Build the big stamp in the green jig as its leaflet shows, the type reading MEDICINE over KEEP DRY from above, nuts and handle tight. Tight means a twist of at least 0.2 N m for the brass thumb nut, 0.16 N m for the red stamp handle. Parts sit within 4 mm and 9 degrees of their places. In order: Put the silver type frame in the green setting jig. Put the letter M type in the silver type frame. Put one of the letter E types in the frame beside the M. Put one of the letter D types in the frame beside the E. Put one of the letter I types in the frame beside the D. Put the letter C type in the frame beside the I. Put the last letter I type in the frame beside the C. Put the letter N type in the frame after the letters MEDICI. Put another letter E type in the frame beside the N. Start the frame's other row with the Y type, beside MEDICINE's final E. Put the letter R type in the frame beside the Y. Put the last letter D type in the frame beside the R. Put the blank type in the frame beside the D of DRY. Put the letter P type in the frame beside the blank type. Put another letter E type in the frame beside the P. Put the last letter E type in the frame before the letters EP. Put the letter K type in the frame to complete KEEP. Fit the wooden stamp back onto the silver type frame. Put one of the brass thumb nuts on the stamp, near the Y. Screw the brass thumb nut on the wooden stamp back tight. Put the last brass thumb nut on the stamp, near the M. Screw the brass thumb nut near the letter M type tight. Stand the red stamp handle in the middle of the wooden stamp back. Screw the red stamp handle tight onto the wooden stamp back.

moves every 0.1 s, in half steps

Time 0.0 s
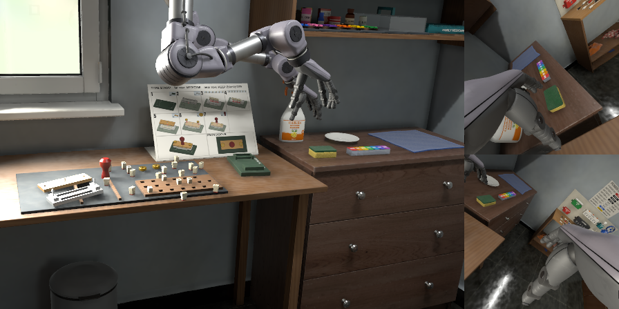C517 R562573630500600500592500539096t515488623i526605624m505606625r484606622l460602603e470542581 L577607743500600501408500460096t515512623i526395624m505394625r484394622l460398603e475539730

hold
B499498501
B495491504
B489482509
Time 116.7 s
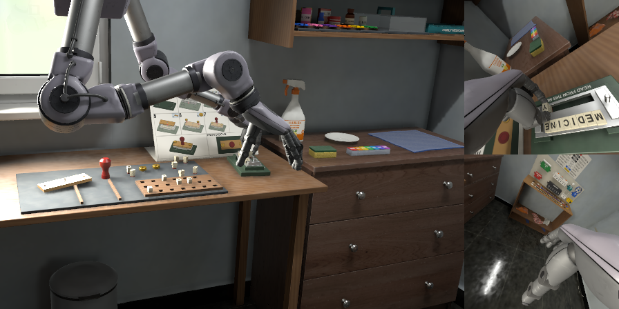C517 R524585525500600500599500514096t515488623i526605624m505606625r484606622l460602603e424555501 L526640731499600500414499448005t515468624i521441626m505455563r488457556l472460551e441559682

L497502507
L498502504
hold
hold
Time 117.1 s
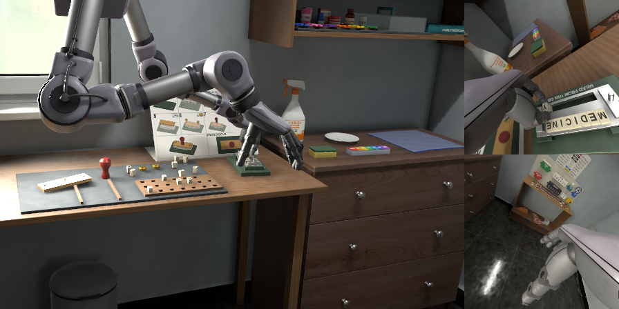C517 R525585525500600500599500514096t515488623i526605624m505606625r484606622l460602603e424555501 L526640732500600500414500448005t515468624i521441626m505455563r488457556l472460551e440559682

hold
Lt501494498i500506498
Lt499500500i500501500
L500498500t500501500i500499500
hold
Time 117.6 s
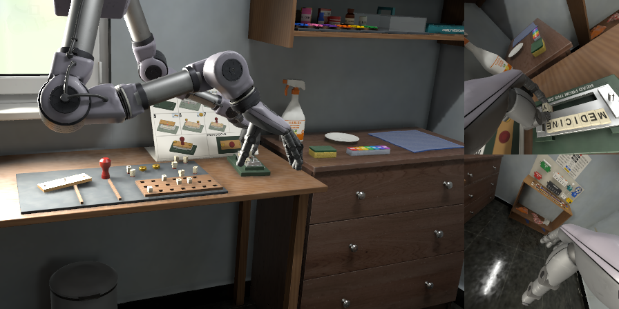C517 R524585525500600500599500514096t515488623i526605624m505606625r484606622l460602603e424555501 L525640732500600500414500448008t514470624i522440626m505455563r488457556l472460551e440559682

Lt500501500i500499500
L500500500
Lt500504500i500496500
Lt500505500
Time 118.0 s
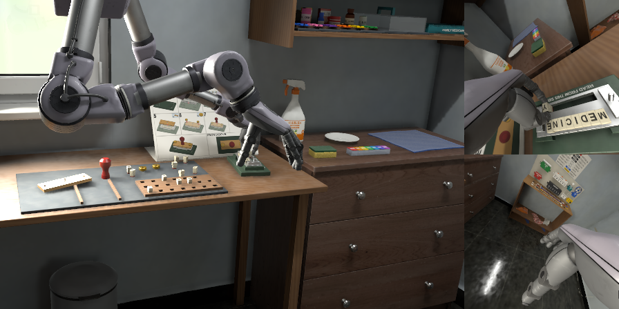C517 R524585525500600500599500514096t515488623i526605624m505606625r484606622l460602603e424555501 L525640732500600500414500448009t514471624i522438626m505455563r488457556l472460551e440559682

Li500498500
Lt501505500
hold
hold
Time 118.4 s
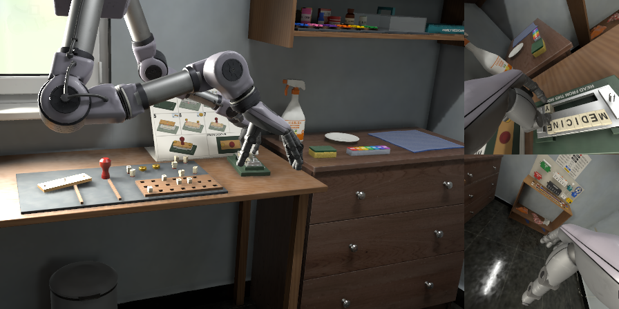C517 R525585525500600500599500514096t515488623i526605624m505606625r484606622l460602603e424555501 L526640732500600500414500448012t515473624i522436626m505455563r488457556l472460551e440559682

L496492498t500504501
L496478498
L473474489500510500500t499504501
L438476474500526500500t499500500i500499499m500501503r500501502l500501502
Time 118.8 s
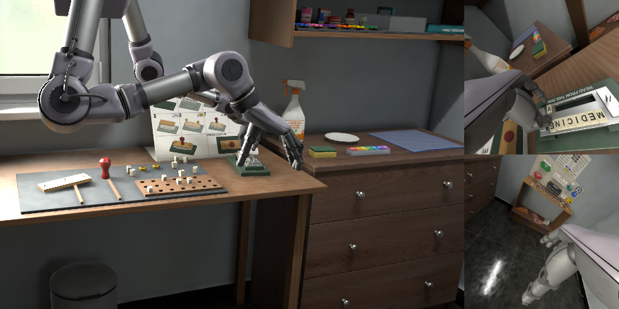C517 R525585525500600500599500514096t515488623i526605624m505606625r484606622l460602603e424555501 L524636731500600501413500451016t515476625i522436626m505455563r488457556l472460551e434560683

L403484458500538500500t500496500m500501506r500501505l500501504
L388490449497544499500i500499500r500501505l500501504
L382492444497548499500m500500506r500501505l500501505
L383494445497548499500m500500505r500501505l500501504
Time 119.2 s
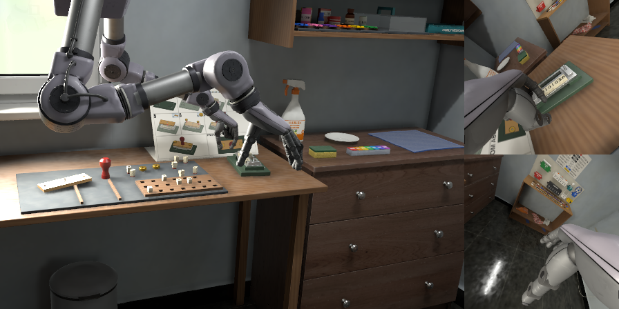C517 R524585525500600500599500514096t515488623i526605624m505606625r484606622l460602603e424555501 L500633720500600501402500480012t515473625i522435626m505456569r488458561l473461556e405559688

L383498445498550501500t500499500m500501505r500501504l500501503
L384500447498550501500r500501503
L381500446497550499500l500500501
L378502446497548499500l500500501
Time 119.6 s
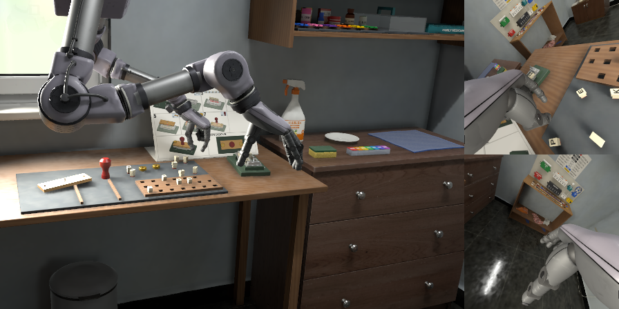C517 R524585525500600500599500514096t515488623i526605624m505606625r484606622l460602603e424555501 L475633708500600501401500517011t515472625i522435626m505457574r489460566l473462559e382547694

L380506445497548499500
L383508445498548501500
L381510446498550501500
L381512446498550501500
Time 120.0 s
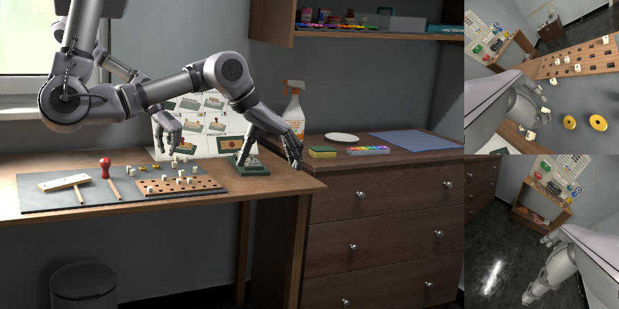C517 R524585525500600500599500514096t515488623i526605624m505606625r484606622l460602603e424555501 L449634696500600501414500551011t515472625i522435626m505457574r489460566l473462560e368534700

L387512448498546501500
L391514450497544502500
L405514457497538502500
L431510471498528501500
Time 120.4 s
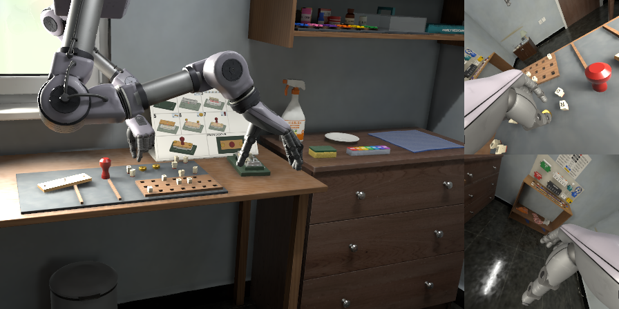C517 R524585525500600500599500514096t515488623i526605624m505606625r484606622l460602603e424555501 L426637685500600500435500576011t515472625i522435626m505457574r489460566l473462560e361526699

L460506483498518501500
hold
L497502499
L500500500500500500500
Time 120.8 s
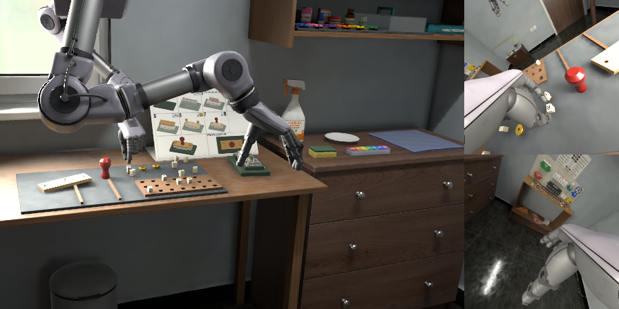C517 R524585525500600500599500514096t515488623i526605624m505606625r484606622l460602603e424555501 L421638683500600500441500581011t515472625i522435626m505457574r489460566l473462560e360525698

L500500500
L503506498
L509516492
L508524490
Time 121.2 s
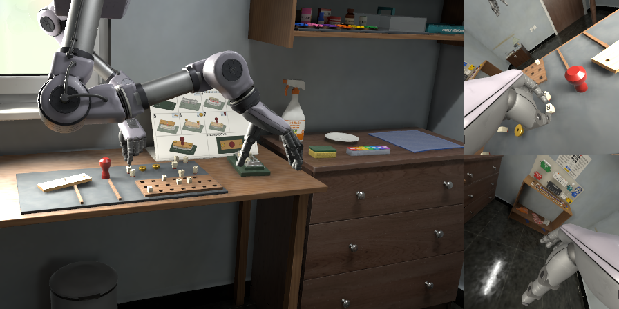C517 R524585525500600500599500514096t515488623i526605624m505606625r484606622l460602603e424555501 L421639682500600500441500581011t515472625i522435626m505457574r489460566l473462560e360528696

L504530495
L500524500
L500512500
hold
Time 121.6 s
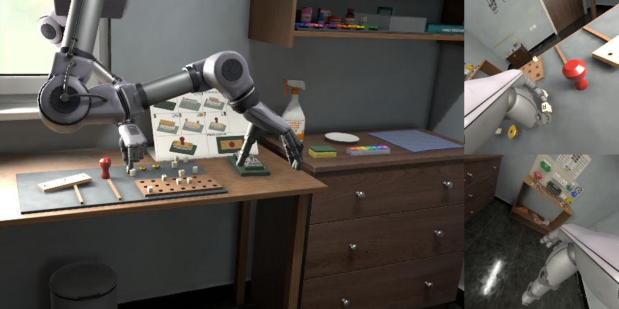C517 R524585525500600500599500514096t515488623i526605624m505606625r484606622l460602603e424555501 L422644681500600500441500581011t515472625i522435626m505457574r489460566l473462560e361532692

hold
hold
Lt500496500i500505500
Lt500494500i500506500
Li500506500
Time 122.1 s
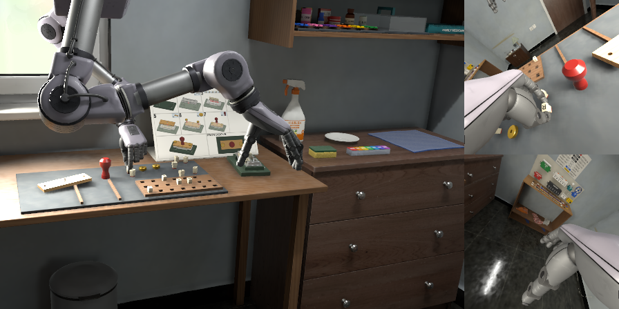C517 R524585525500600500599500514096t515488623i526605624m505606625r484606622l460602603e424555501 L422644681500600500441500581006t515469625i522439626m505457574r489460566l473462560e361532692

Lt500499499i500503499
Lt500495498i499507497m500500499l500500499
Lt501490497i499510496m500500497r500500497l500500497
Lt501487496i499511496
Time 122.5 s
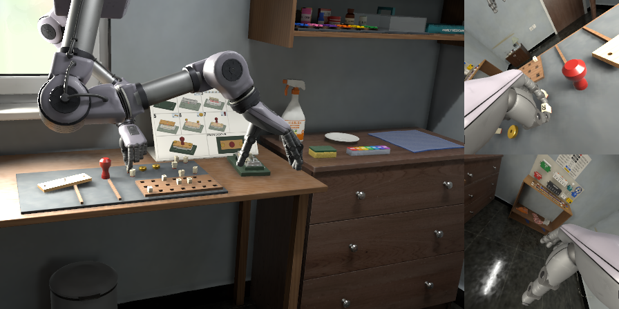C517 R524585525500600500599500514096t515488623i526605624m505606625r484606622l460602603e424555501 L422644681500600500441500581005t514468624i522441625m505457572r489460564l473462558e361532692

Lt502487497m500500497r500500497l500500497
L503492501t503488497m500500497r500500497l500500498
L506478501500498500500t503489497m500500497l500500498
L525468512503490501500m500500497r500500497l500500498
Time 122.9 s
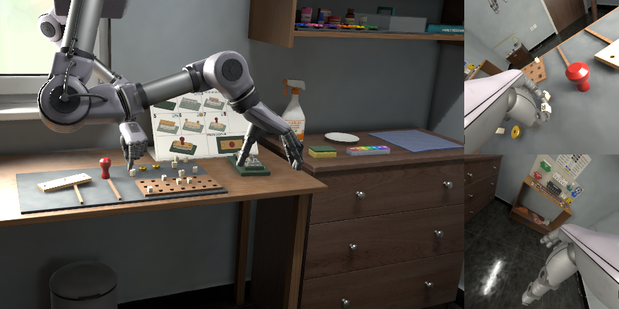C517 R524585525500600500599500514096t515488623i526605624m505606625r484606622l460602603e424555501 L423641682500600500440500580004t514468624i522441625m505457568r489460561l473462555e361531694

L558464526504476502500
L591468536504464502500m500500497r500499497l500499498
L611472545506458501500
L617478547507454503500m500500497r500499498l500499498
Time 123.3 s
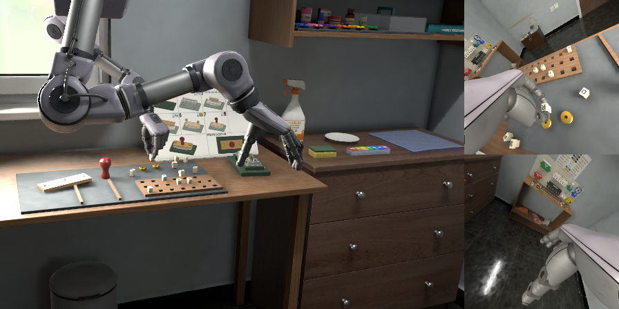C517 R524585525500600500599500514096t515488623i526605624m505606625r484606622l460602603e424555501 L440635689498600503423497564004t514468624i522441625m505457565r488459558l473461553e364532697

L617482547508452504500
L620484548508450504500t503489497m500499498r500499499l500499499
L618488549506452506500
L623492553506450506500
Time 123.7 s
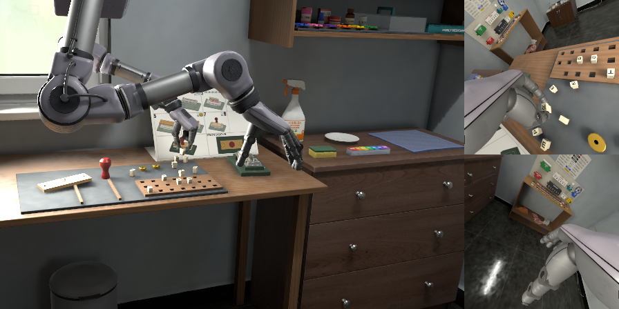C517 R524585525500600500599500514096t515488623i526605624m505606625r484606622l460602603e424555501 L469631702491599505404490528005t515468624i522440625m505456563r488458556l472460551e376545693

L622494551506452506500
L624496550504450507500
L625498552504450507500
L625500552504450507500
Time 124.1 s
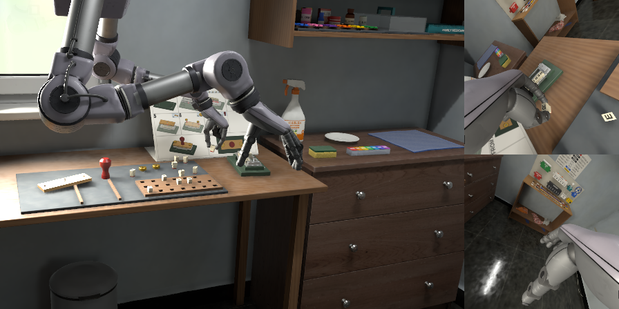C517 R524585525500600500599500514096t515488623i526605624m505606625r484606622l460602603e423555502 L495630713485599502402485491005t515468624i522440625m505456563r488458556l472460551e400558687

L622502551503452508500
L621504550503452508500
L614506547503456508500
L597510539502462506500
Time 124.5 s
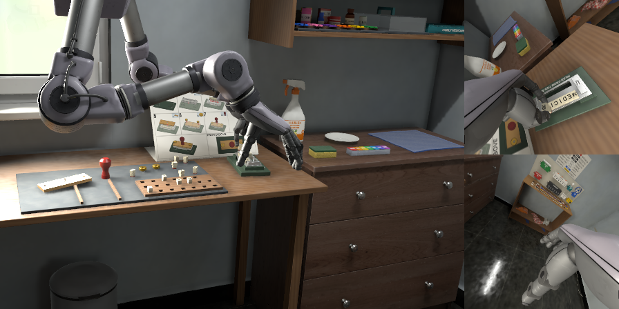C517 R525585525500600500599500514096t515488623i526605624m505606625r484606622l460602603e423555502 L520631724480598496411480458005t515468624i522440625m505456563r488458556l472460551e433561683

L571512528501472504500
L541510516502484503500
hold
hold
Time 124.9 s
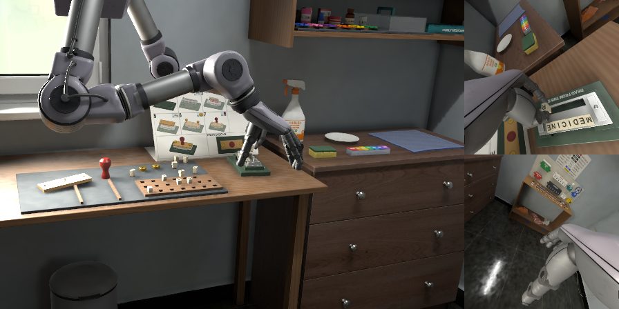C517 R525585525500600500599500514096t515488623i526605624m505606625r484606622l460602603e424555501 L528633727478597494417478449005t515468624i522440625m505456563r488458556l472460551e449557682

hold
L500502500
hold
L500500500500498500500
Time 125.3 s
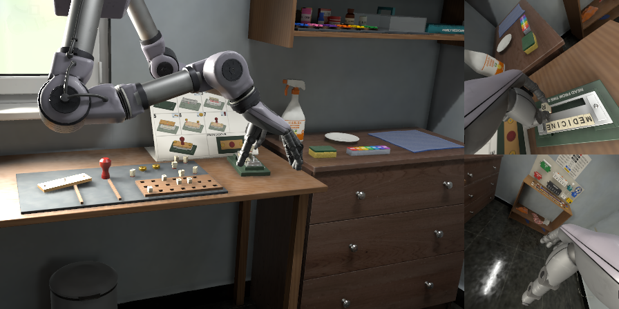C517 R524585525500600500599500514096t515488623i526605624m505606625r484606622l460602603e424555501 L528633727478597495417479449005t515468624i522440625m505456563r488458556l472460551e449557681

hold
hold
L500512500
L500522500
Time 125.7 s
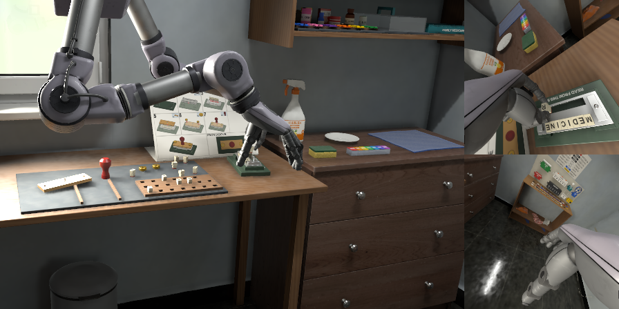C517 R524585525500600500599500514096t515488623i526605624m505606625r484606622l460602603e424555501 L527634727478597494417479448005t515468624i522440625m505456563r488458556l472460551e449556681

L500524500500498500500
L500518500
L500512500
L503506501
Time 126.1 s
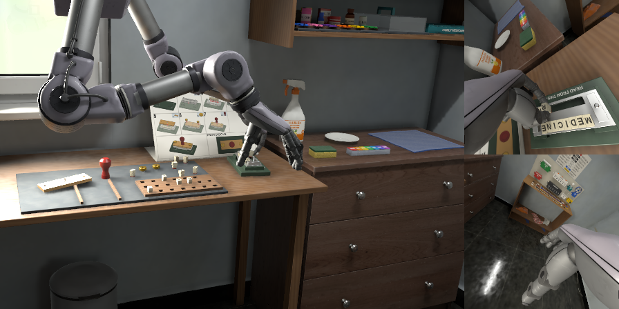C517 R524585525500600500599500514096t515488623i526605624m505606625r484606622l460602603e424555501 L527638727478597494418478448005t515468624i522440625m505456563r488458556l472460551e452556681

L506502501502500496500
L503502501503500491500
L494504499506500480500
L489506498507500471500
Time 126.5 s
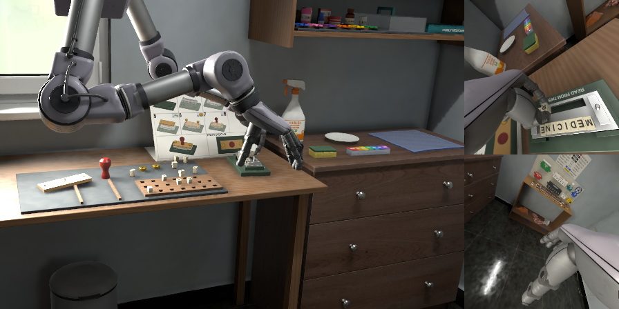C517 R524585525500600500599500514096t515488623i526605624m505606625r484606622l460602603e424555501 L528639727489599497416489447005t515468624i522441625m505456563r488458556l472460551e448557680

L488506500507500474500
L491506504505500482500
L494504506
L496504505501500497500
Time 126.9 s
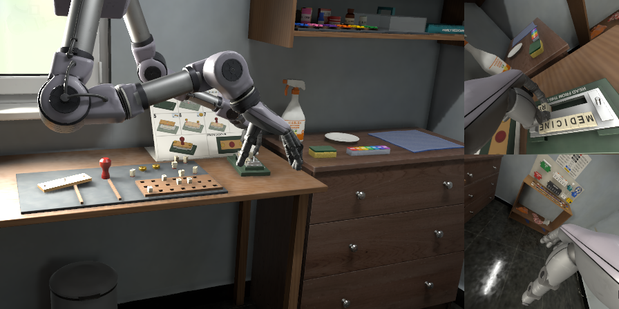C517 R524585525500600500599500514096t515488623i526605624m505606625r484606622l460602603e424555501 L526640728500600501415500447005t515468624i522441625m505456563r488458556l472460551e440560680

L499502503499500498500
L499500503
hold
hold
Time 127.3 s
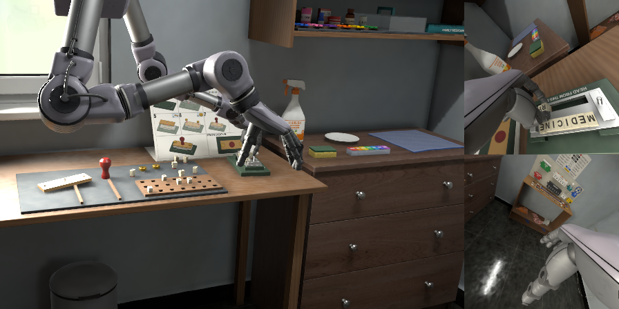C517 R524585525500600500599500514096t515488623i526605624m505606625r484606622l460602603e424555501 L526640728500600500415500447005t515468624i522441625m505456563r488458556l472460551e440560680

hold
Lt502494498i500505498
L500498500t500501500i500501500
Li500499500
hold
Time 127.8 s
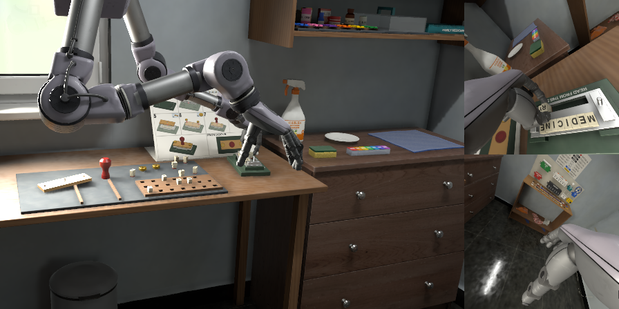C517 R524585525500600500599500514096t515488623i526605624m505606625r484606622l460602603e424555501 L526640728500600500415500447007t515470624i522439626m505456563r488458556l472460551e440560680

Lt500501500i500499500
Li500499500
Lt500504500i500496500
hold
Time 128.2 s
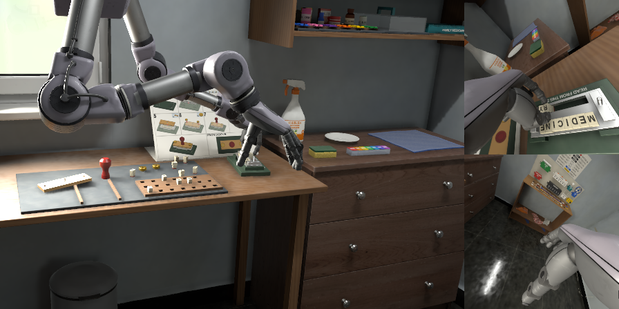C517 R525585525500600500599500514096t515488623i526605624m505606625r484606622l460602603e424555501 L526640728500600500415500447010t515471624i522436626m505456563r488458556l472460551e440560680

Lt500504500
Lt500504500
hold
hold
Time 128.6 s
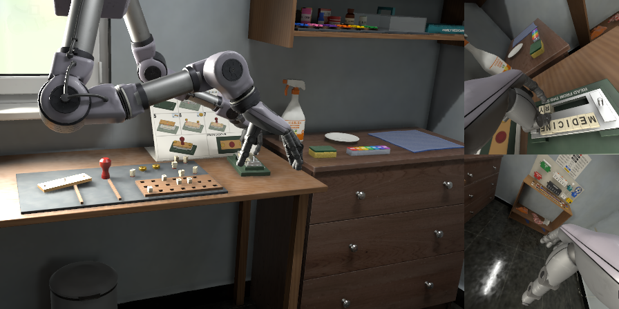C517 R525585525500600500599500514096t515488623i526605624m505606625r484606622l460602603e424555501 L527640728500600500415500447012t515473624i522435626m505456563r488458556l472460551e440560680

L497492499
L496478498500502500500t500504501
L475472488500516500500
L440476470500540500500t500499500m500501505r500501504l500501503
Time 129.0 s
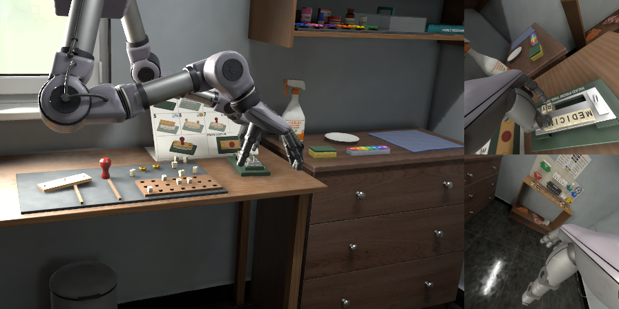C517 R525585525500600500599500514096t515488623i526605624m505606625r484606622l460602603e424555501 L523635726500600500411500455016t515476625i522435626m505456563r488458556l472460551e435561681

L406484452500558500500m500502507r500501505l500501504
L393490443498568501500t500497500m500501508r500501505l500501505
L391492440498572501500m500500506r500501505l500501505
L387494438497576499500m500499504r500501505
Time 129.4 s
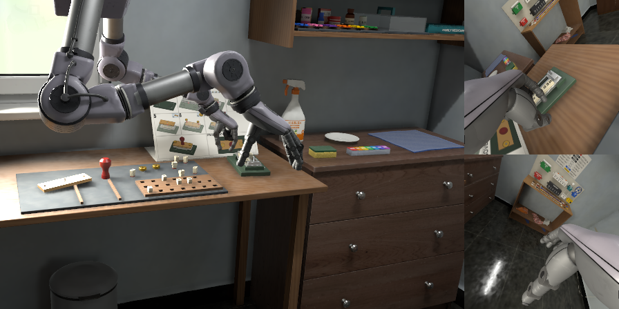C517 R525585525500600500599500514096t515488623i526605624m505606625r484606622l460602603e424555501 L500633714500600501400500504012t515473625i522435626m505457572r489460563l473462558e407559688

L386498439497576499500i500499500
L386498439497576499500l500500501
L391500440497572502500m500500501
L388502439497574502500
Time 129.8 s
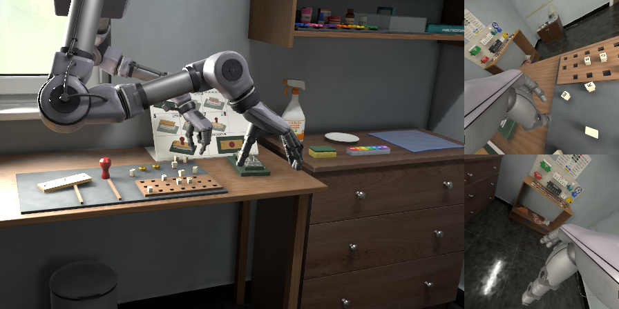C517 R524585525500600500599500514096t515488623i526605624m505606625r484606622l460602603e424555501 L475633700500600501417499556013t515473625i522434626m505457574r489460566l473462559e388549697

L389506441497574499500
L387508440498574501500
L386510439497574502500
L388512439497574502500
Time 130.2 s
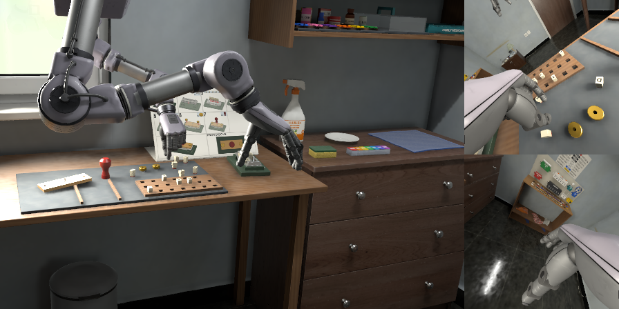C517 R524585525500600500599500514096t515488623i526605624m505606625r484606622l460602603e424555501 L451634687500600501460499591013t515473625i522434626m505457574r489460566l473462559e378542699

L393512443498570501500
L396514444498568501500
L410514451499558503500
L436510465499542503500
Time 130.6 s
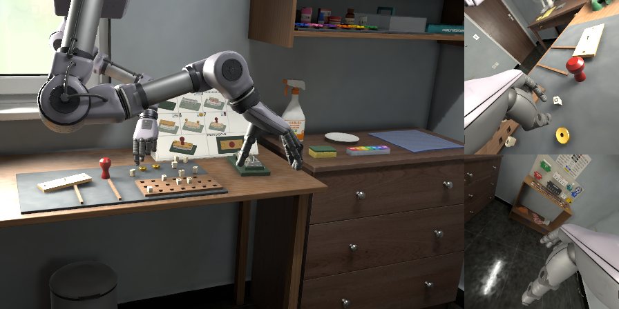C517 R524585525500600500599500514096t515488623i526605624m505606625r484606622l460602603e424555501 L430637676501600500504500600013t515473625i522434626m505457574r489460566l473462559e371543690

L461508480498528501500
L483504492
hold
L500500500501500502500
